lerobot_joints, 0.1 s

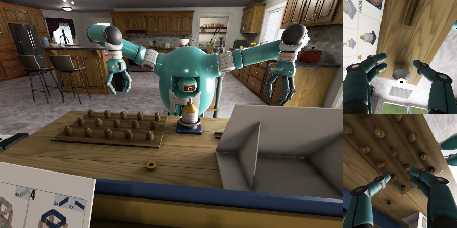R joints 151 92 -114 117 -64 87 82, 418 -291 200, -1 -1 -100, -84 55 0, 41, tips 0 -30 145, 12 28 146, -12 28 147. L joints 134 105 -97 110 -70 96 -131, 416 398 203, 0 -1 -100, -95 -30 0, 57, tips 0 37 146, 12 -37 147, -12 -37 147. Torso joints 413. Base. Camera 1123 62 423, -90 -13 -42, -15 99 0
{"right_j1.pos": 150.8, "right_j2.pos": 91.6, "right_j3.pos": -113.7, "right_j4.pos": 116.9, "right_j5.pos": -64.2, "right_j6.pos": 86.8, "right_j7.pos": 81.5, "right_grip.pos": 32, "right_thumb_x.pos": 0.0, "right_thumb_y.pos": -29.6, "right_thumb_z.pos": 145.4, "right_index_x.pos": 11.5, "right_index_y.pos": 28.4, "right_index_z.pos": 146.5, "right_middle_x.pos": -11.5, "right_middle_y.pos": 28.3, "right_middle_z.pos": 146.5, "left_j1.pos": 134.4, "left_j2.pos": 105.3, "left_j3.pos": -97.0, "left_j4.pos": 110.3, "left_j5.pos": -69.6, "left_j6.pos": 95.9, "left_j7.pos": -130.6, "left_grip.pos": 45, "left_thumb_x.pos": 0.0, "left_thumb_y.pos": 37.1, "left_thumb_z.pos": 145.7, "left_index_x.pos": 11.5, "left_index_y.pos": -36.6, "left_index_z.pos": 146.6, "left_middle_x.pos": -11.5, "left_middle_y.pos": -36.7, "left_middle_z.pos": 146.9, "t1.pos": 413.4, "forward.pos": 0.0, "left.pos": 0.0, "turn_left.pos": 0.0}

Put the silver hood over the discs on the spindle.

{"right_j1.pos": 150.9, "right_j2.pos": 91.8, "right_j3.pos": -113.7, "right_j4.pos": 117.0, "right_j5.pos": -64.2, "right_j6.pos": 86.9, "right_j7.pos": 81.5, "right_grip.pos": 32, "right_thumb_x.pos": 0.0, "right_thumb_y.pos": -29.9, "right_thumb_z.pos": 145.4, "right_index_x.pos": 11.5, "right_index_y.pos": 27.9, "right_index_z.pos": 146.8, "right_middle_x.pos": -11.5, "right_middle_y.pos": 27.9, "right_middle_z.pos": 146.7, "left_j1.pos": 134.4, "left_j2.pos": 105.2, "left_j3.pos": -96.9, "left_j4.pos": 110.3, "left_j5.pos": -69.6, "left_j6.pos": 95.9, "left_j7.pos": -130.5, "left_grip.pos": 45, "left_thumb_x.pos": 0.0, "left_thumb_y.pos": 37.3, "left_thumb_z.pos": 145.7, "left_index_x.pos": 11.5, "left_index_y.pos": -36.0, "left_index_z.pos": 146.5, "left_middle_x.pos": -11.5, "left_middle_y.pos": -36.8, "left_middle_z.pos": 146.9, "t1.pos": 413.5, "forward.pos": 12.9, "left.pos": 6.4, "turn_left.pos": 5.3}
